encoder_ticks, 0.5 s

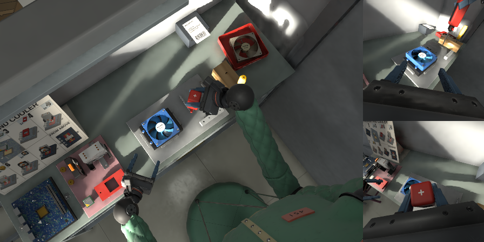R joints -3 -4 -11 132 21 -88 153, 598 -35 1077, 53 51 -67, 69 -72 0, 42. L joints -27 12 7 125 69 -55 119, 498 220 946, 63 -68 -38, -74 -67 0, 80. Torso joints 920. Base. Camera 330 166 2135, 19 -12 -97, -50 -87 0
2015,2007,1922,3547,2285,1048,3789,42,1745,2184,2133,3473,2834,1419,3402,80,920,0,0,2048

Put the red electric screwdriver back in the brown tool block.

2033,1972,2060,3545,2216,1062,3821,31,1745,2184,2133,3473,2834,1420,3402,80,920,0,0,2048
